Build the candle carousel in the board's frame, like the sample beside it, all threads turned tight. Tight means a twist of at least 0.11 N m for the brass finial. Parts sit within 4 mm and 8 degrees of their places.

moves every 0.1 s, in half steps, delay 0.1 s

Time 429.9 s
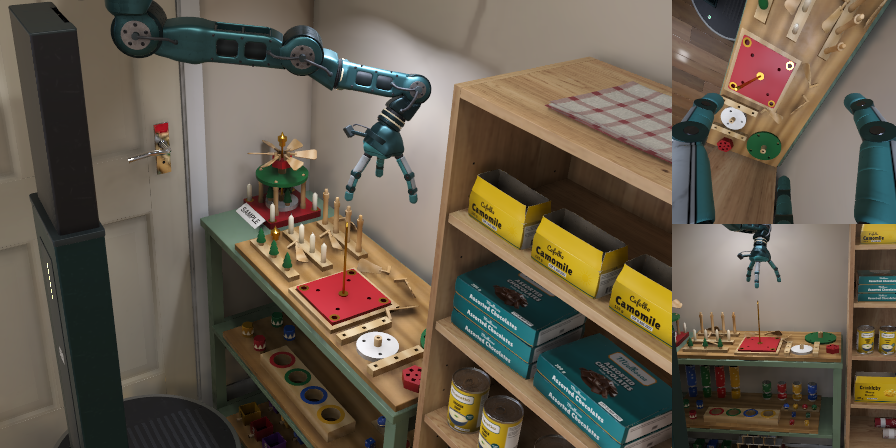C529 R534720681500600500587500549148t500416653i573542653m427542653e487641686

hold
R500498500t500506500i495497500m505497500
Rt500512500i490494500m510494500
R502496499t500511500i490494500m510494500
Rt500509500i491495500m509495500
R500500500t500506500i491495500m509495500
Rt500505500i491495500m509495500
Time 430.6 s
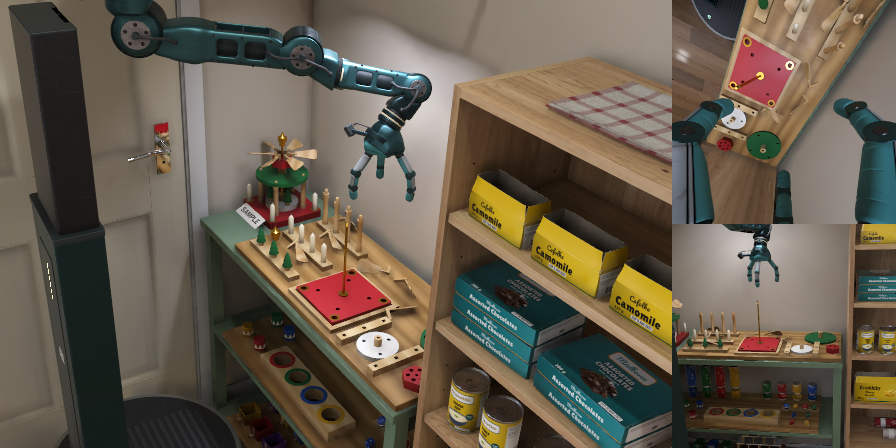C529 R534719681500600500587500549125t500429653i561535653m439535653e487641686

Rt500505500i491495500m509495500
Rt500507500i491495500m509495500
Rt500508500i491495500m509495500
R500504500t500508500i490494500m510494500
R500514500t500508500i490494500m510494500e500512500
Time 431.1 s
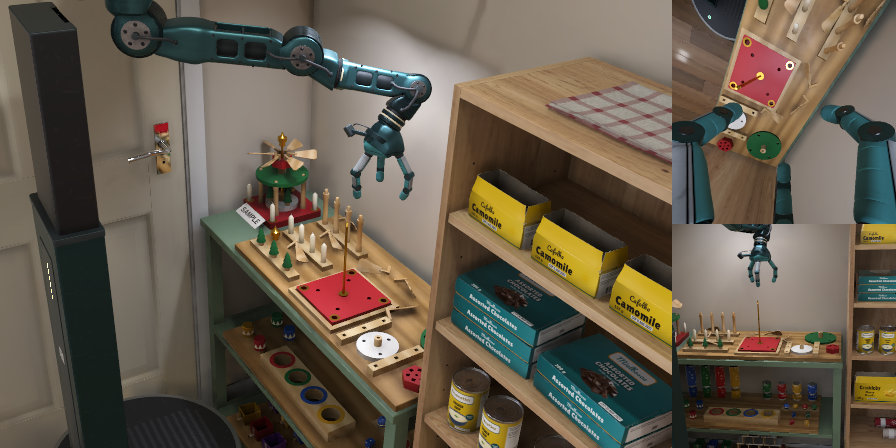C529 R534719681500600500587500549098t500439653i548528653m452528653e487641686

R500526500t500508500i490494500m510494500e500520500
R501528502t500508500i489494500m511494500e497522499
Rt500509500i489494500m511494500
R500504500t500512500i489494500m511494500
Rt500512500i489493500m511493500
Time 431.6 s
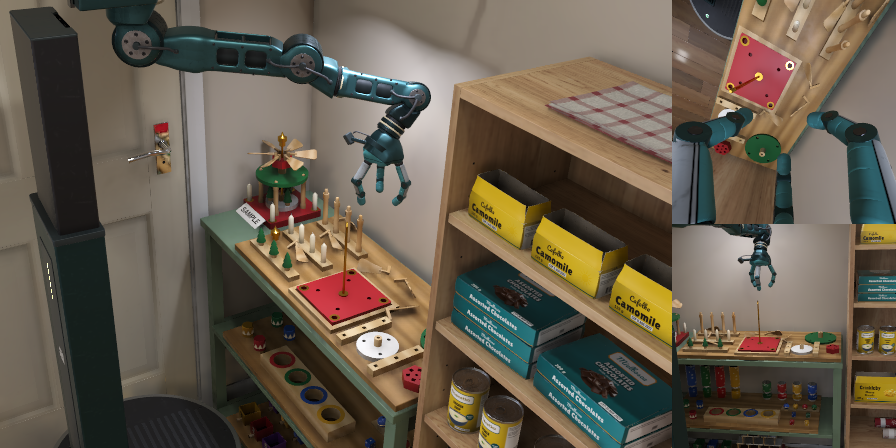C529 R534724681500600500587500549066t500452653i533519653m467519653e487646686

Rt500513500i493496500m507496500
Rt500513499i494497499m506497499
Rt500513499i496498499m504498499
Rt500505498i491495497m509495497
Rt500501500i499499500m501499500
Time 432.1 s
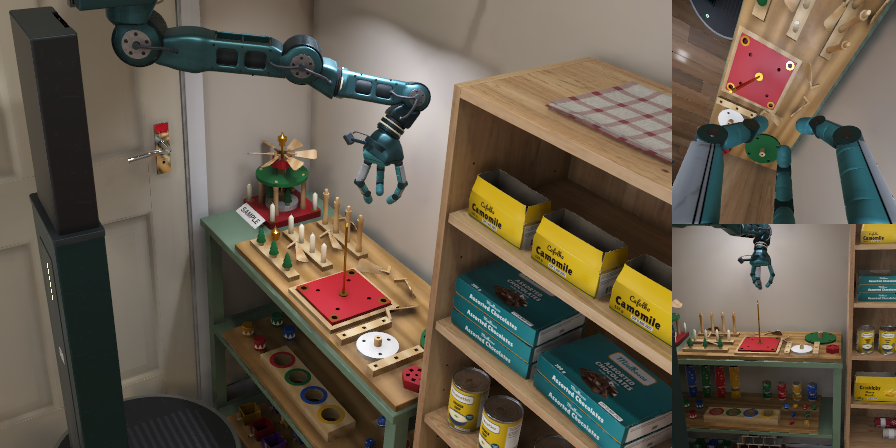C529 R534724681500600500587500549035t500472652i521512652m479512652e487646686

Rt500501500i500500501m500500501
R502508499502500499500t500510497i491495495m509495495
R507526496504498495500t500502500i501501500m499501500
R510542493508496493500t500503499i495497498m505497498
R509544491510496493500t500498502i506503503m494503503e491558487
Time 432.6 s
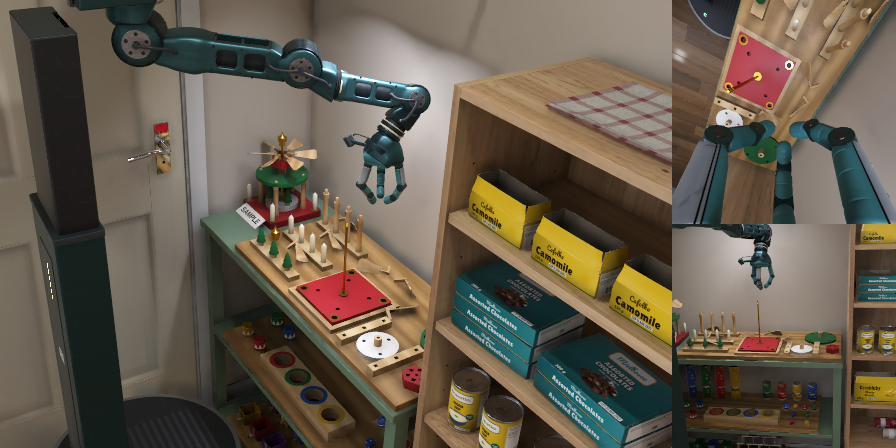C529 R535726681501600501587498549018t500479650i514508650m486508650e486649686

R505534493507496496500e484552488
R501518497504498498500e490528494
hold
R501498502
hold
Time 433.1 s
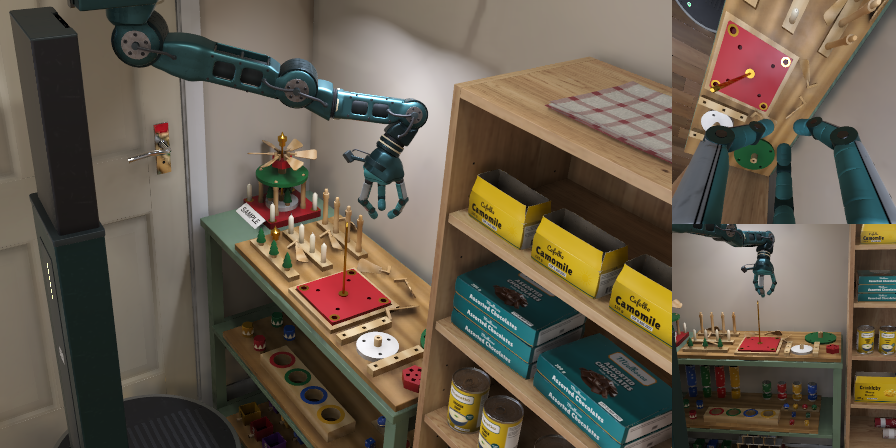C529 R536733680504600507586493551028t500477652i519511652m481511652e484658683

hold
R507506476495482498500
R516514450490462494500
R521532430485446492500e486546487
R521548418481438490500
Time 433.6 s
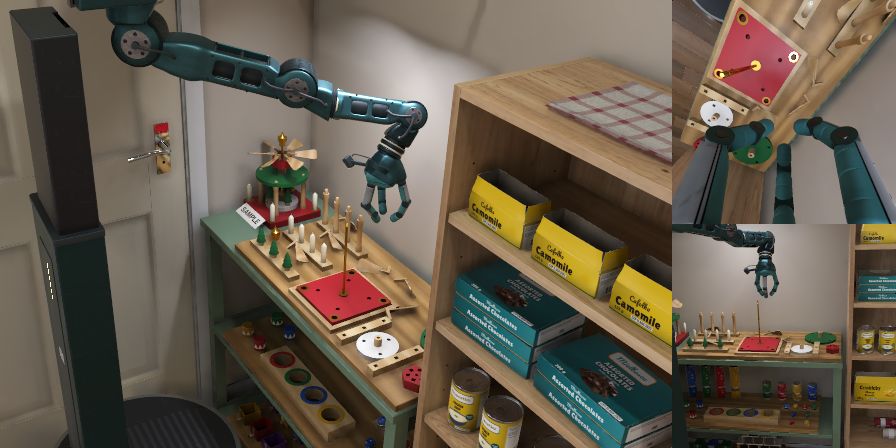C529 R537735675506600504578493562028t500477652i519511652m481511652e484659683

R516564407478432489500
R508572402475428491500
R495578403473426492500
R485578406475424491500
R476578410476424493500
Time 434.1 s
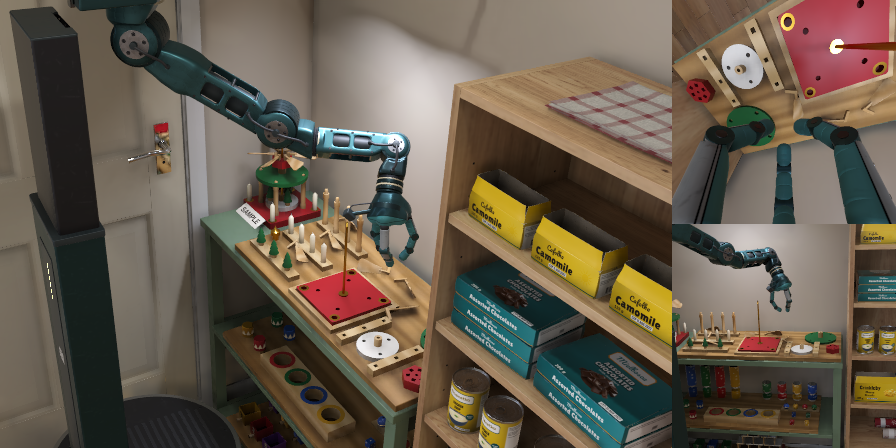C529 R541751651515599491528504596028t500477652i519511652m481511652e473684677

R474576414476424493500
R472576419477424495500
R473576426479426495500
R479566445482436496500
R486550466486452496500
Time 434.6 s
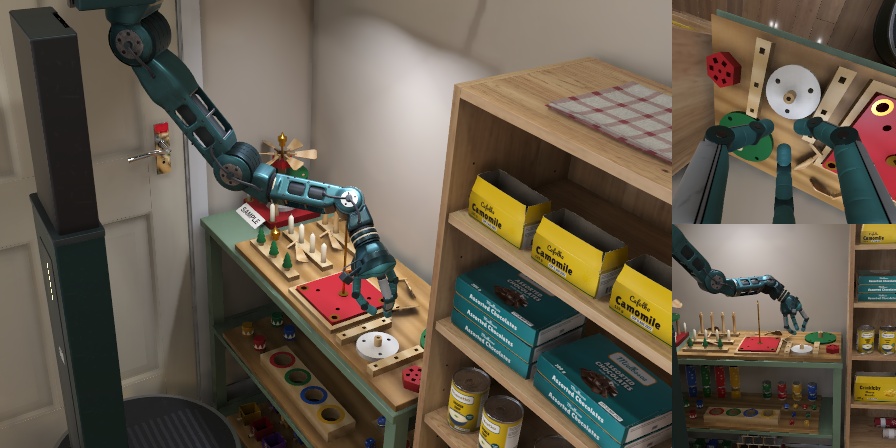C529 R535770629526595486463523590028t500477652i519511652m481511652e451704669

R494528485493474495500
R498512496
hold
R498500501500500500500
hold
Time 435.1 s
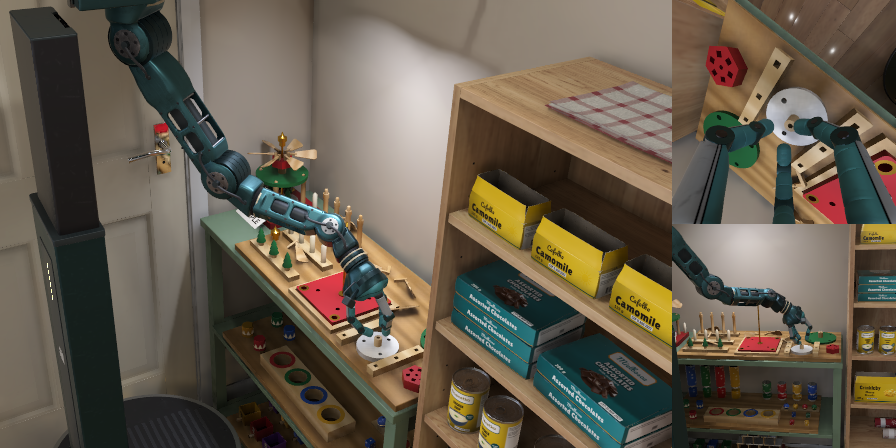C529 R534777625532594487444530578028t500477652i519511652m481511652e447707666

hold
R500518500
R500536500
R500538500
R500528500
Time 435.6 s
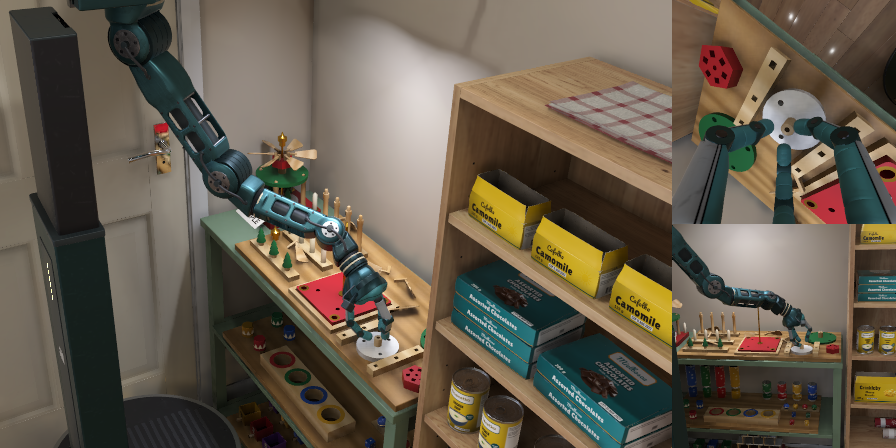C529 R534781624532594487444530578028t500477652i519511652m481511652e448706665

R500514500
hold
Ri502501501
Rt500502500i500500501m502499500
R500502500t500504500i498499501m504498500
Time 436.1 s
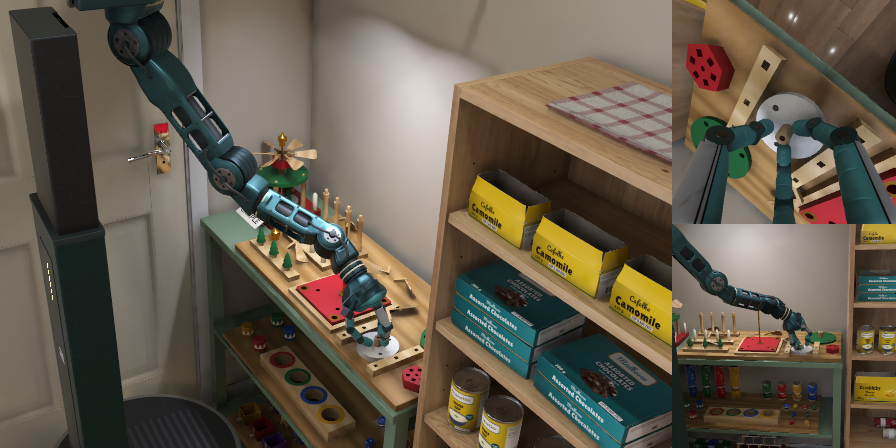C529 R534784624532594487444530578027t500477652i518510652m481511652e451704665

Rt500504500i498499501
Rt500504500i497498501m504497500
Rt500504500i497498501m504497500
Rt500504500i499500501m501500500
Rt500502499i498499499m504498498
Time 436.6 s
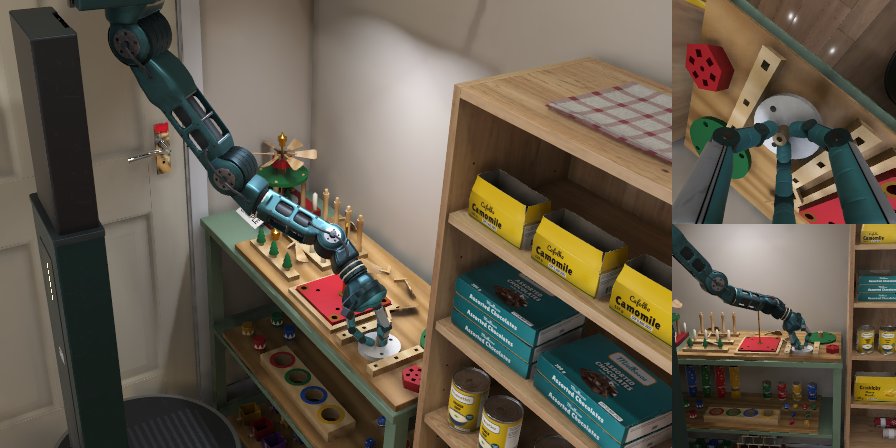C529 R534785624532594487444530578018t500482653i514508652m484509653e451704664

Rt500505497i495497496m508495495
Rt500508496i490495494m513493493
Rt500505497i495497497m508495496
Rt500504498i499499499m506496497
Ri498499500m507496497
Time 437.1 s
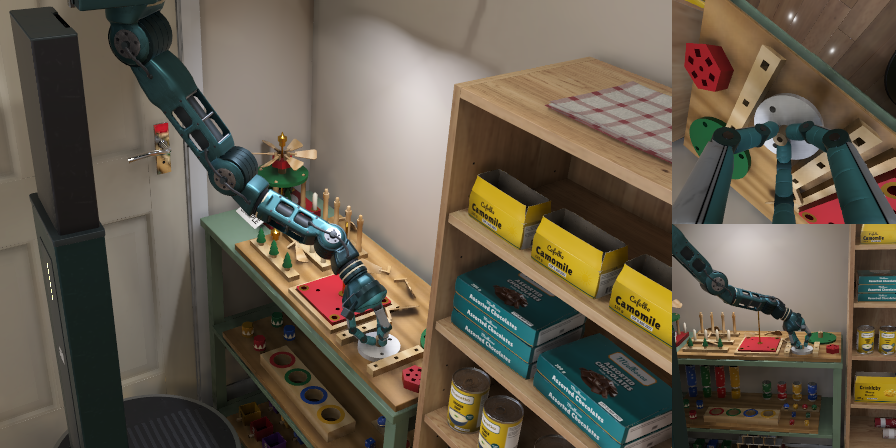C529 R534785624532594487444530578013t500484652i510506650m486508652e451704664

Rt500505498i497499499
hold
Rm508495496
R500496500i496498498
R500480500t500506498
R499458503m509494496
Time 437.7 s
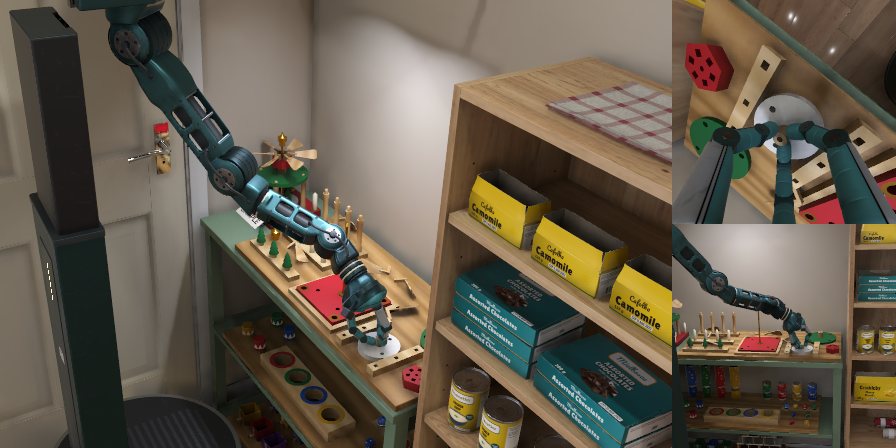C529 R534785624532594487444530578013t500483652i510506650m486508652e451704665

R492432515
R488412532501498502500t500506497i496497498m509494495
R480400552503494505500t500507496i494497497m510493494
R477394563505490504500m510493494
R473392564506484506500
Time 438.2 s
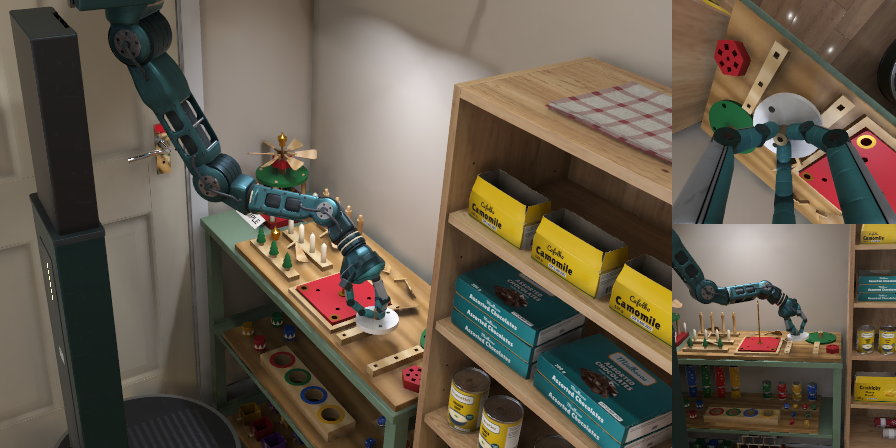C529 R531766630531594488443528577013t500484652i510506650m486508652e440711670

R475390563508478507500m510493494
R476390561508472507500
R474392562508466507500
R470398571507464508500
R469410581504464507500
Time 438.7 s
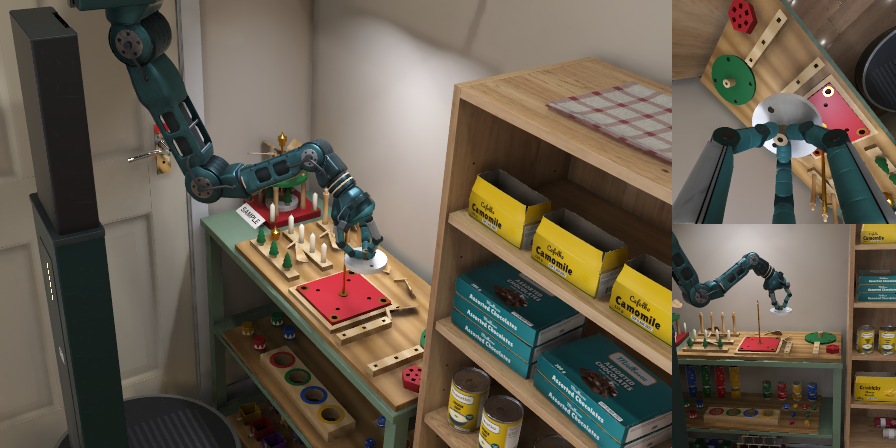C529 R524739647527596500426521564013t500484651i510506650m486508652e436713673

R469440585497470504500
R471468581491480500500
R478490564493488499500
R486502542496494500500
R494508519498496501500
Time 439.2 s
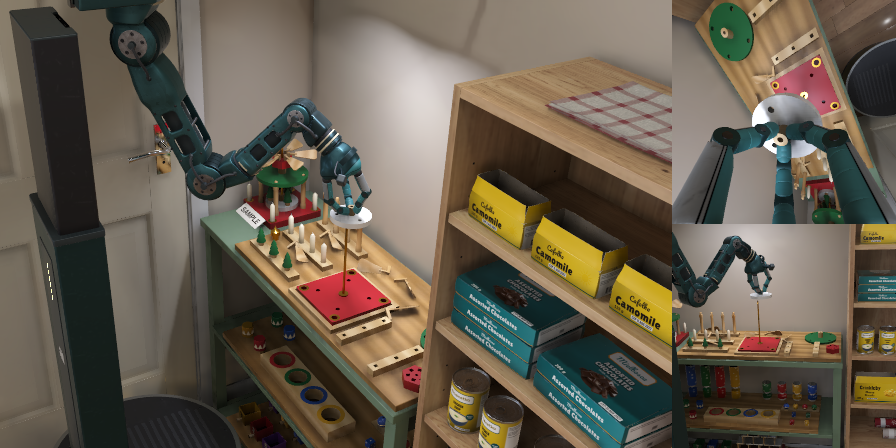C529 R516725668524597503413521545013t500484651i510506650m486508652e435714678

R498510505
hold
hold
R501500502
Rm510493495
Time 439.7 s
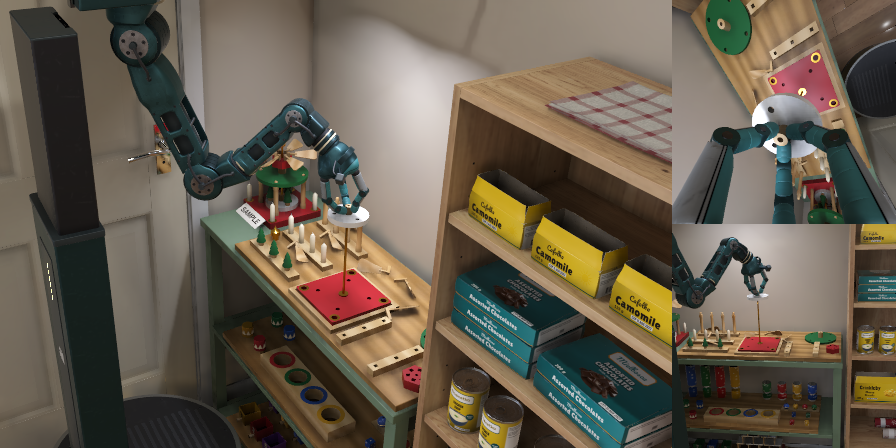C529 R515727670524597502412521543013t500484651i510506650m486508652e433715680

Rm510493495
Rt500506497m510493494
Rm510492494
Rm510492494
Rm510493495
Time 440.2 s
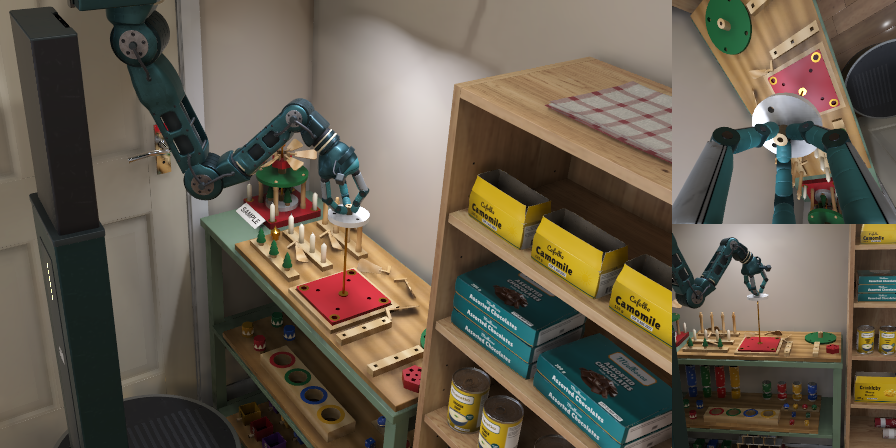C529 R515727670524597502412521543013t500484651i510506650m486508652e434715680

R497502499503502496500m510493495
R495506496504506495500m510492495
R494510497505506497500m510492494
R496510497505504497500m510492494
R499514498t500506498m510492494
R499518498m510492494
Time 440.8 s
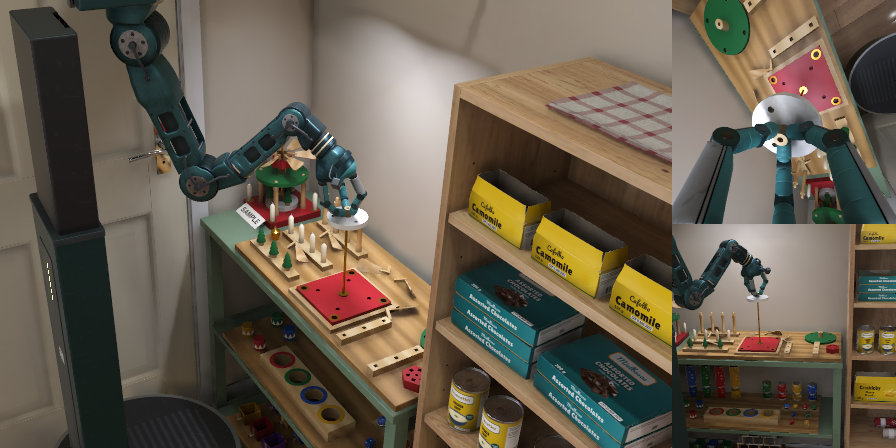C529 R514728670527596505414521547013t500484651i510506650m486508652e431716679

R500518500m510492494
R500518500m510492494
R500512500m510492494
R500506500m510492494
Rm510492494
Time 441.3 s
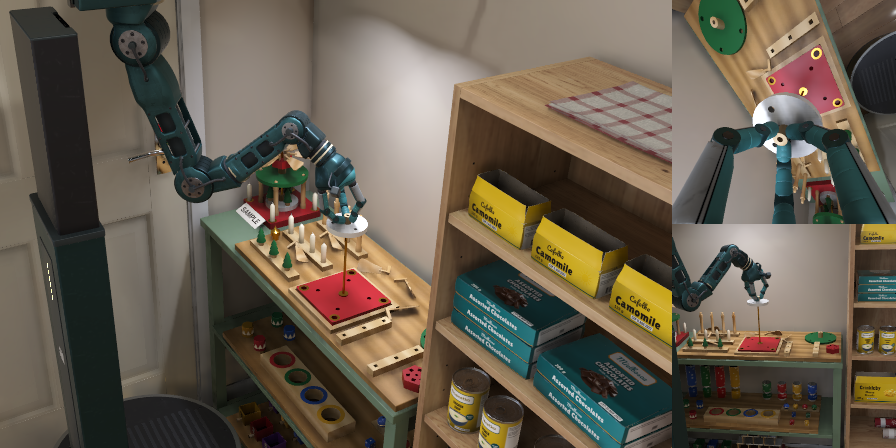C529 R514733670527596505414521547013t500484652i510506650m486508652e428717679

Rm510492494
Rm510492494
Rm510492494
R498504501m510492494
R498530501498500496500m510492494
R500560500497500495500m510492494
R498582501496500488500m510492494
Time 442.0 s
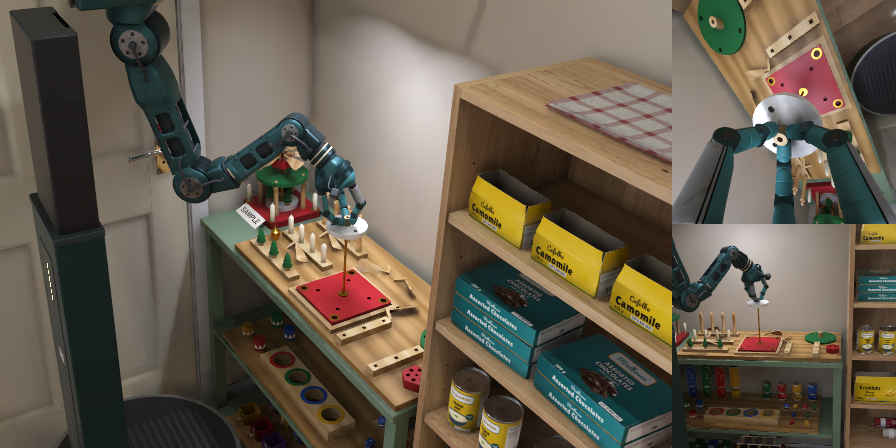C529 R514735670528596505415522547013t500484652i510506650m486508652e426717680

R498592501496500484500m510492494
R497600499497500486500m510492494
R498604501497500490500m510492494
R500606500m509492494
R500600500m509491494
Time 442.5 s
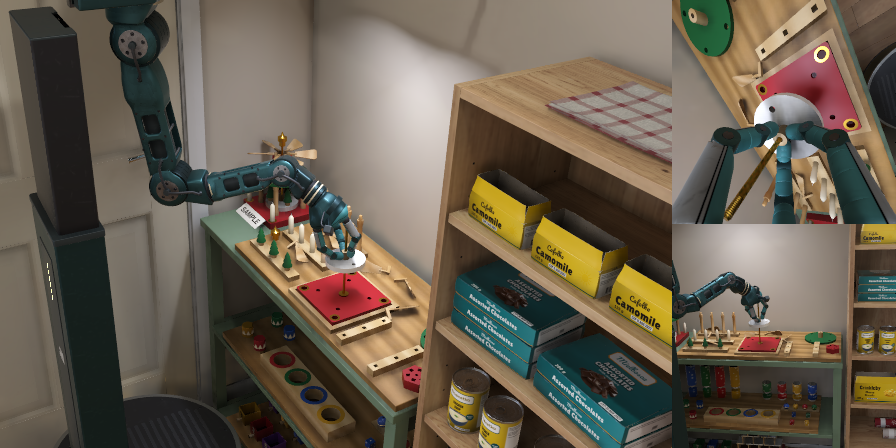C529 R514760670537593502417532546013t500484652i510506650m486508652e413720681

R500578500t499507497m509491494
R500554500m509491494
R500530500m509491494
R500516500m509491494
R500506500m509491494
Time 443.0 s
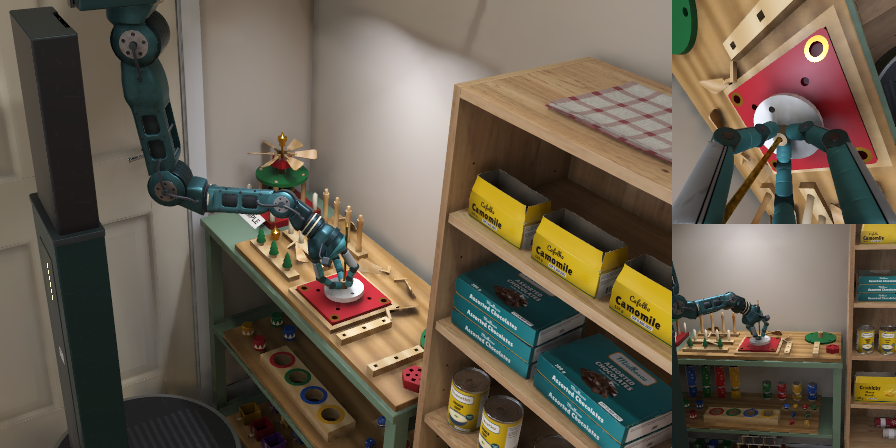C529 R514778670537593502417532546013t500484652i510506650m486508652e413720681

Rm509491494
Rm509491494
R500500500i495497497m509491494
Rt500505498i496498498m507493496
Rt500502499i499499499m502498499
Rt500499500i501500500m499500500
Rt500499500i501501500
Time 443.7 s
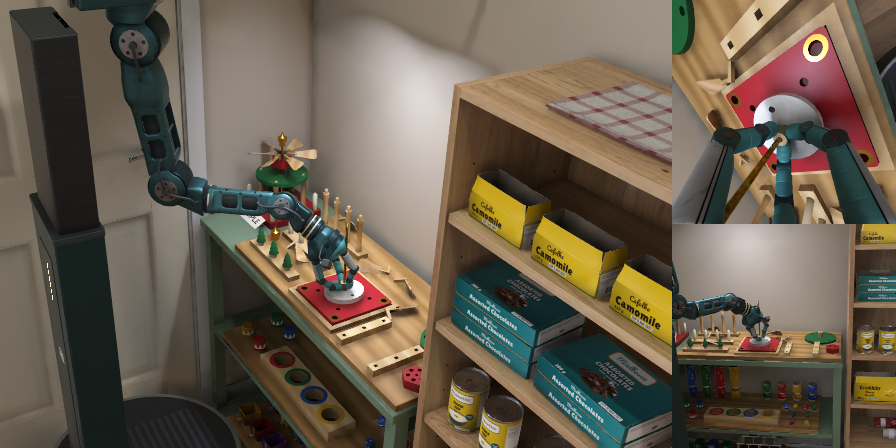C529 R514779670537593502417533546013t500483652i510506650m486508652e413720681

Rt500498500i502501500m499501500
Rt500498500i502501500m498501500
Rt500495500i506503501m496502500
R500500500i507504502
hold
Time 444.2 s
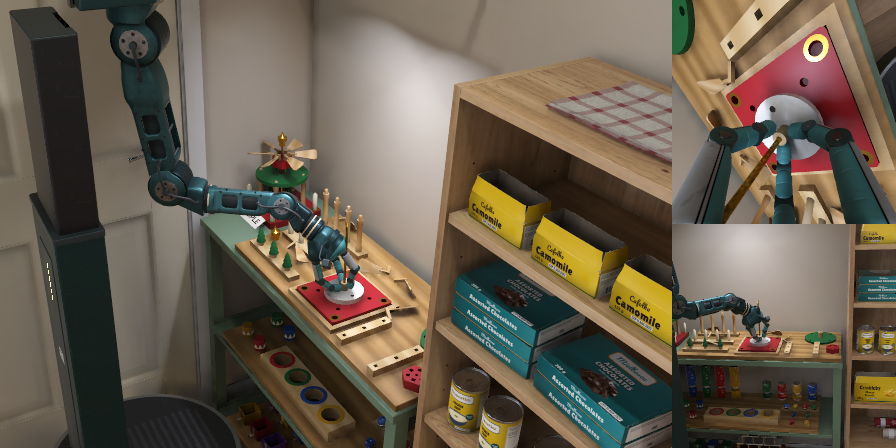C529 R514779670537593502417533546020t500480652i513508650m483510652e413720681

Ri505503501
R499498498i505503501
R493484495i505503502
R485470490i505503502
R465460478i501501501m499500500
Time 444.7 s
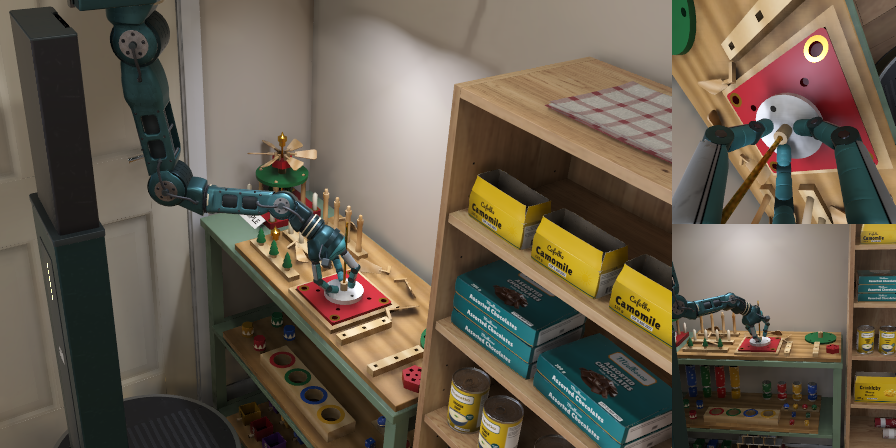C529 R514778669537593502417532546029t500477652i520511652m480511652e412720681

R447460474t500498500i501501500m498501500
R433472507499490510500m498501500
R429484550498478522500m498501500
R429492584495468532500
R433498600493464538500
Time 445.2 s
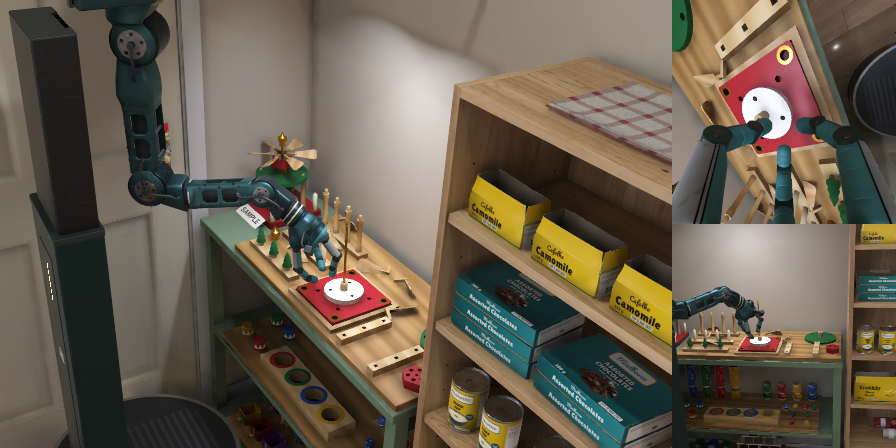C529 R500770670531595503412527540034t500475652i522513653m479512652e401721682

R435498606493466538500
R435498603493474533500
R448506580495484523500
R464514556496492514500
R482512530498496505500
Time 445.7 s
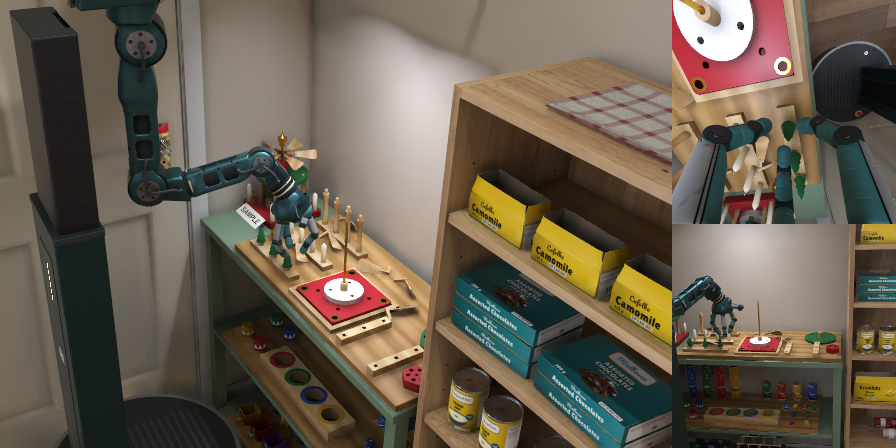C529 R482769694503600500401502515034t500475652i522513653m478513652e400721681

hold
hold
hold
hold
R500530500
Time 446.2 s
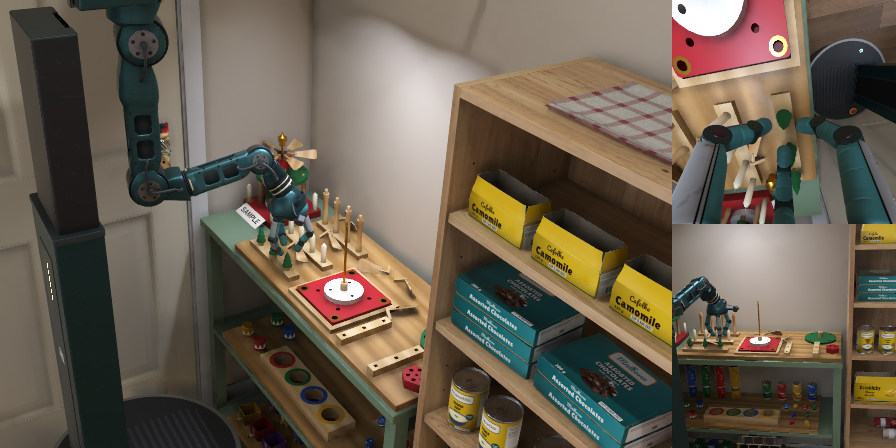C529 R480771698500600500401500513034t500475652i522513653m478513652e399721681

R501558502
R500560500
R501542502
R500522500
R500508500
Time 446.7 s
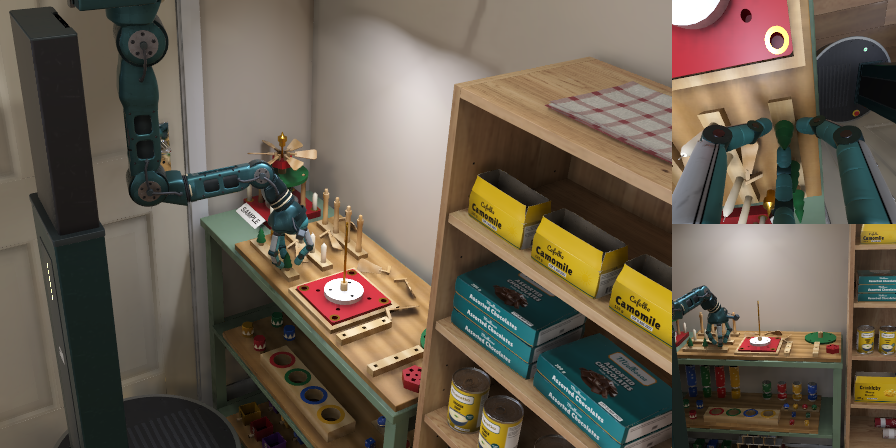C529 R480782698500600500401500513034t500475652i522513653m478513652e399721681

hold
Rt500503500i497498500m502499500
Rt500505500i495497500m504497500
hold
Rt500505500i495497500m504497500
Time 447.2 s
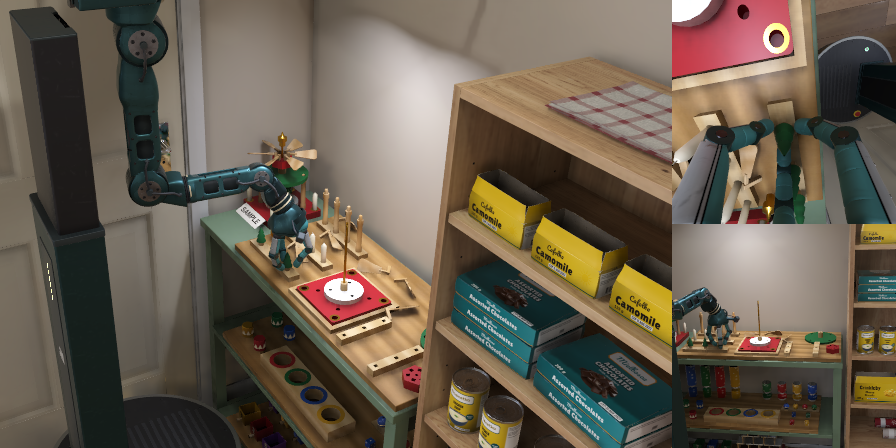C529 R480783698500600500401500513028t500478652i519511653m480511653e399721681

Rt500505500i495497500m505497500
Rt500505500i495497500
Rt500505500i495497500m505497500
Rt500502499i496498498m503498498
Rt500505497i492495495m508496496
Rt500508495i488493492m511493493
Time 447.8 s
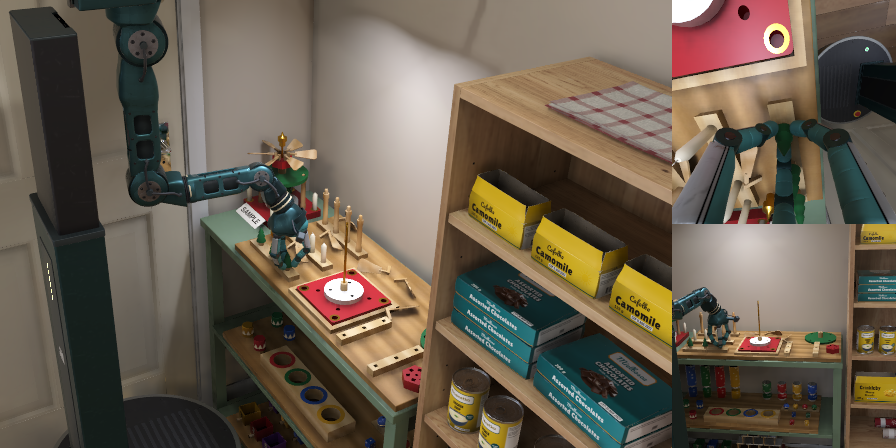C529 R480782698500600500401500513018t500483653i515508654m485509653e399721681

hold
Ri489494494
Ri491495495
Ri491495496
hold
R500500500
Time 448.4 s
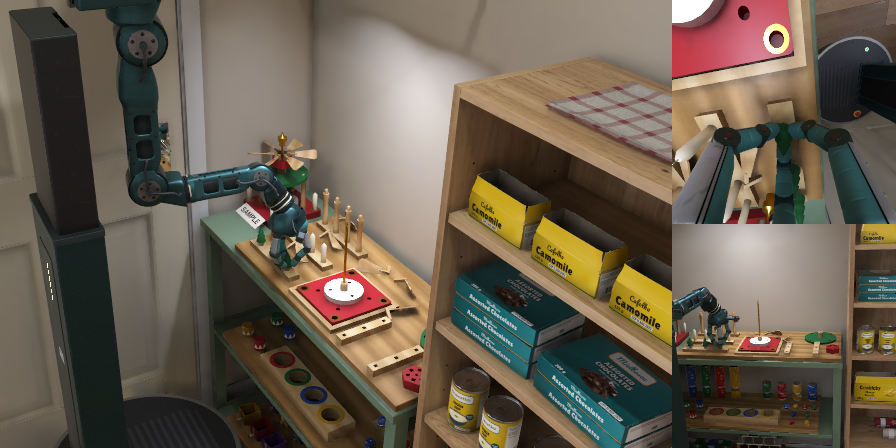C529 R480782698500600500401500513014t500485651i513507651m486508652e399721681

R500488500
R501476497500504500500
R508464482500516500500
R519462460501530502500
R536470428504550503500
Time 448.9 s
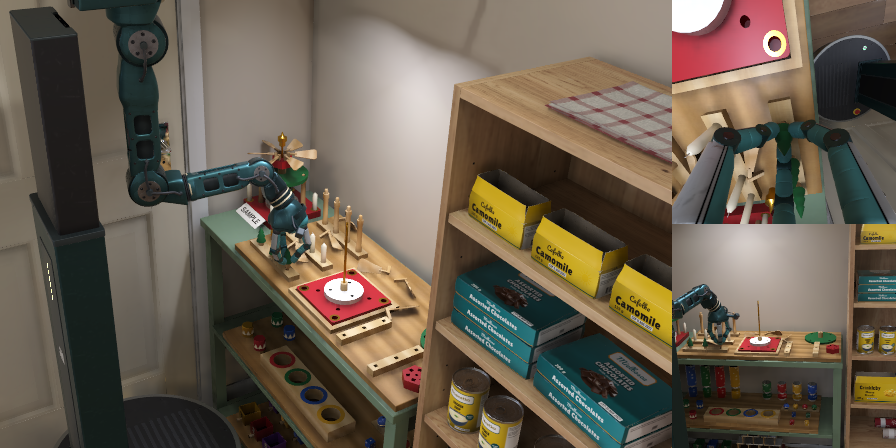C529 R480778697500600500402500518014t500485651i513507652m486508652e400721681

R550482400505564504500
R555494384507570510500
R555498384511568517500
R552500399512560518500
R550500416511554517500
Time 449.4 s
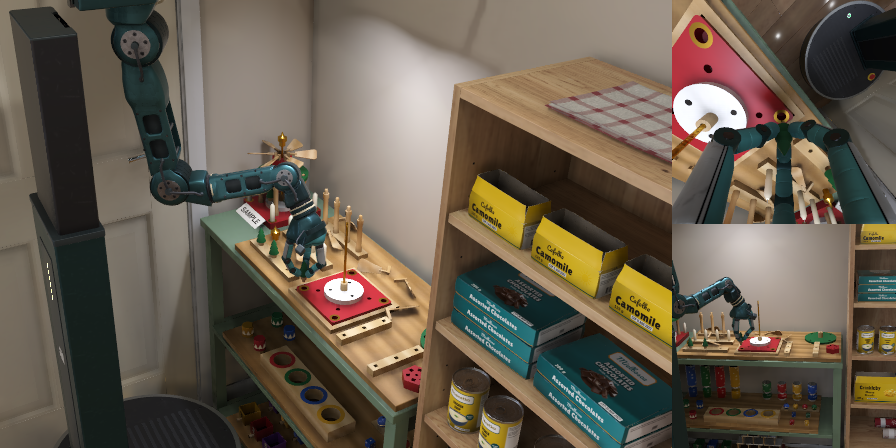C529 R492774672494600508425491565014t500485651i513507652m486508652e416720681

R551498434509548516500
R552496449505544513500
R561494469500542509500
R568494486494540506500
R572492507488538502500
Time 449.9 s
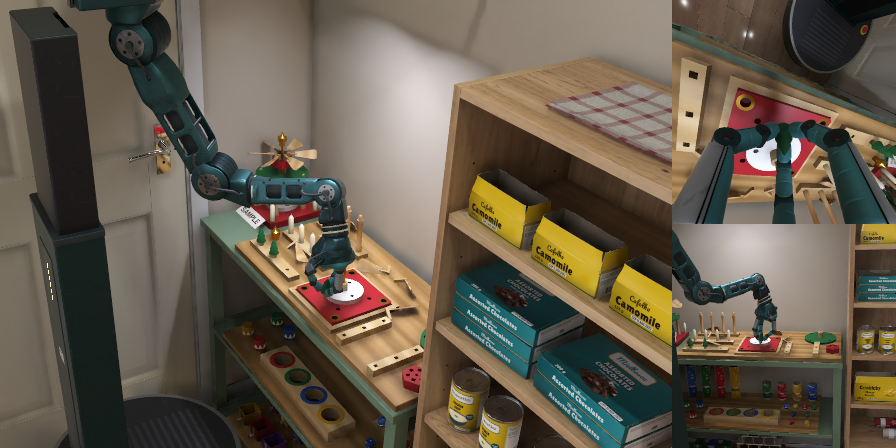C529 R506773657488597519462477590014t500485651i513507652m486508652e442711674

R568492520484534500500
R551496527485526497500
R530500527489516497500
R509504520495508498500
R500502513
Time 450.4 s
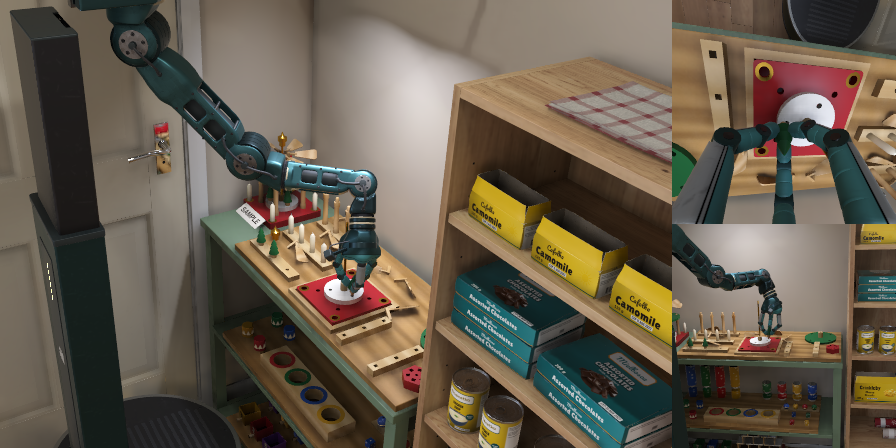C529 R521772661492599511487488598014t500485651i513507652m486508652e459699677

hold
Rt500505498i493496496m507494496
Rm507494496
Rt500504499i494496497m506495497
Ri495497497m506495497
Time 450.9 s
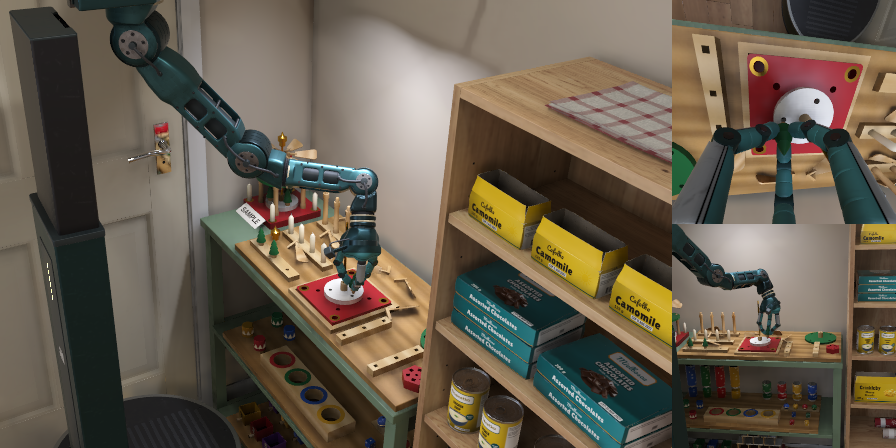C529 R521772662492599511488488599014t500485651i513507652m486508652e459699678

Rm506495497
Rt500505498m506495497
Rm506495497
R500502500m506494497
R498506501m506494497
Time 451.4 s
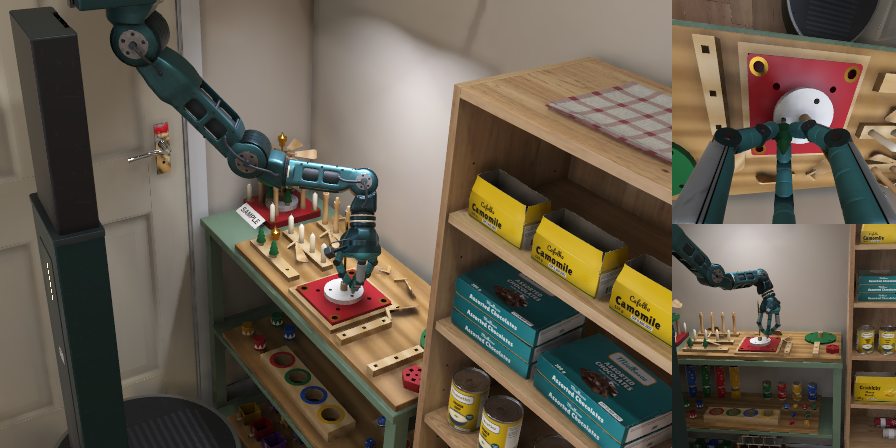C529 R521772662492599511488488599015t500484652i513507652m486508652e459699678

R498510501498500501500m506494497
R497518499m506494497
R500522500i495497498m506494497
R500516500m506494496
R500508500m506494496
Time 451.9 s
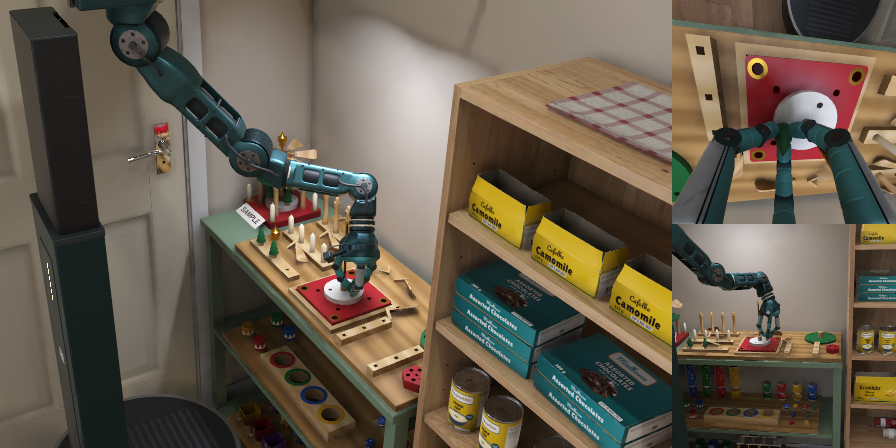C529 R520776662492599510488489599015t500484652i513507652m486508652e460698678

Rm506494496
Rm506494496
Rt500506497i493495496m507494496
Rm506494496
Rt500504498i495497497m505495497
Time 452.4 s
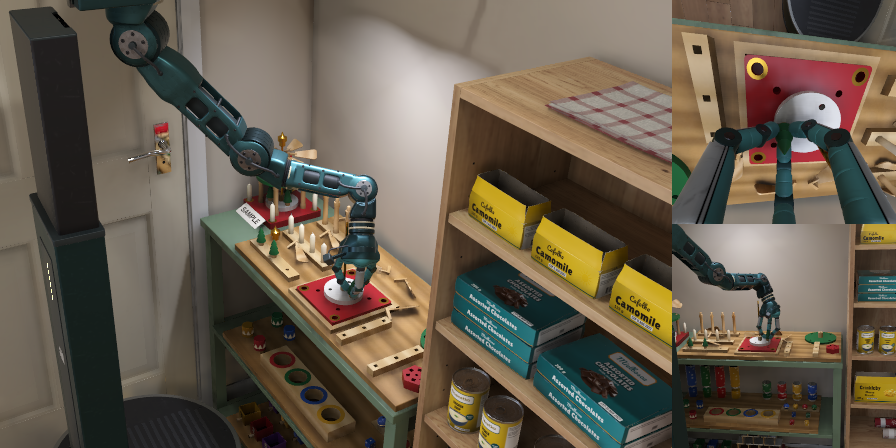C529 R520777662492599510488489599015t500485652i513508652m486508652e460698678

Rt500501499i498499499m502498499
Rt500499500i501500500m500500499
Rt500498500i501501500m499501500
Rt500498500i502501500m499501500
Rt500497500i502501500m498501500
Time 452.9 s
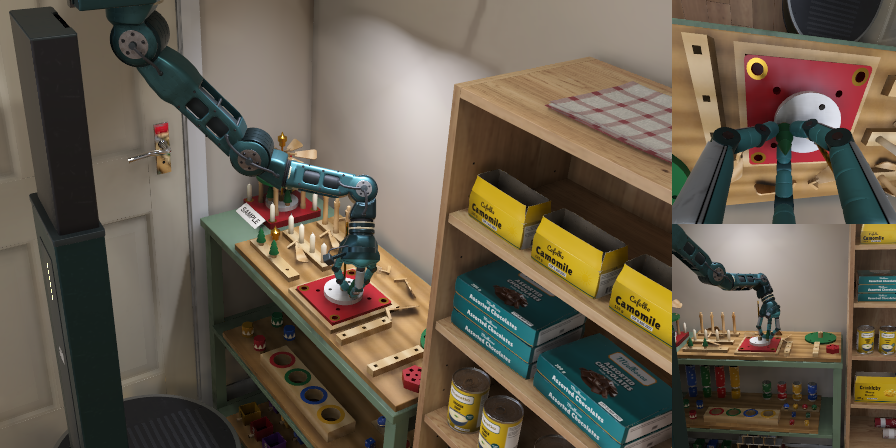C529 R520777662492599510488489599018t500484652i515509652m485509652e460698678

Rt500494500i506503500m495503500
Rt500494500m494503500
Rt500495501m496502501
hold
R500496500
